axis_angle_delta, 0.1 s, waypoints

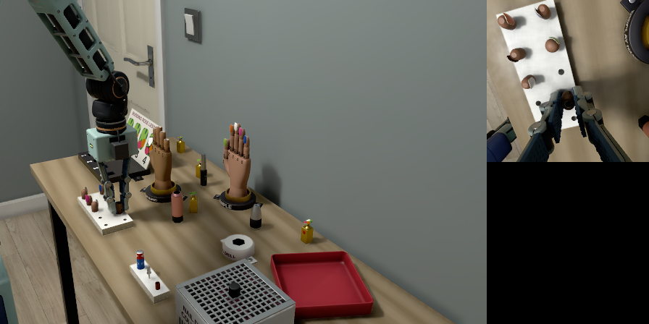R 382 346 42, 0 0 -100, 100 2 0, 17. Base. Camera 65 -604 575, 53 75 -40, 82 -57 3

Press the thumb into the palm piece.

rotation: 0.90 -0.05 -0.43 0.4; gripper: 0.0
base: 0.0 0.0 0.0
